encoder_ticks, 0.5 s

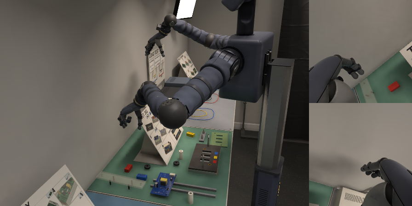R joints 87 34 -61 95 -122 96 -129, 611 -148 511, 0 0 -100, 100 0 0, 96, tips 15 -12 123, 21 106 124, 4 106 125, -13 107 122, -28 104 102. L joints 21 74 -35 129 38 -69 62, 455 329 274, 0 0 -100, -99 -15 0, 61, tips 15 -9 124, 24 -85 125, 6 -85 125, -10 -40 66, -22 -39 60. Torso joints 930. Base. Camera -251 1221 822, 50 -78 -36, -85 -53 -5
3036,2432,1354,3131,659,3140,583,96,15,-12,123,21,106,124,4,106,125,-13,107,122,-28,104,102,2288,2892,1644,3512,2480,1265,2751,61,15,-9,124,24,-85,125,6,-85,125,-10,-40,66,-22,-39,60,930,0,0,2048

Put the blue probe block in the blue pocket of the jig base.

3036,2432,1353,3132,658,3141,583,96,15,-12,123,21,106,124,4,106,125,-13,107,122,-28,104,102,2143,2844,1563,3432,2246,1378,2888,62,15,-8,124,24,-85,125,6,-84,125,-10,-40,66,-20,-39,60,930,0,0,2048
